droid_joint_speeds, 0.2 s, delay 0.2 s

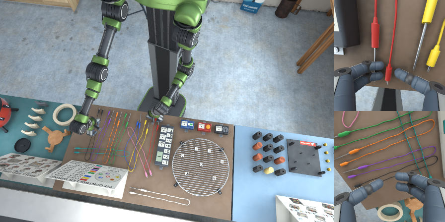R joints -5 56 19 3 -114 5, 660 -167 988, 0 0 -100, 100 0 0, 22, tips 0 -20 130, 12 19 131, -12 19 131. L joints -5 -15 100 35 -74 103, 372 143 850, -1 7 -100, 25 -96 -7, 20, tips 0 19 128, 12 -19 130, -12 -19 130. Torso joints 777. Base. Camera 889 491 2389, -37 -18 -91, -43 90 0

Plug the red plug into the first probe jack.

[0.00, 0.00, 0.01, 0.00, 0.00, 0.00, 0.83, 0.000, 0.000, 0.000, 0.000, 0.000, 0.000, 0.000, 0.000, 0.000, 0.00, 0.00, 0.00, 0.00, 0.00, 0.00, 0.93, 0.000, -0.015, 0.000, 0.000, 0.016, 0.003, 0.000, 0.018, 0.000, 0.000, 0.000, 0.000, 0.00]
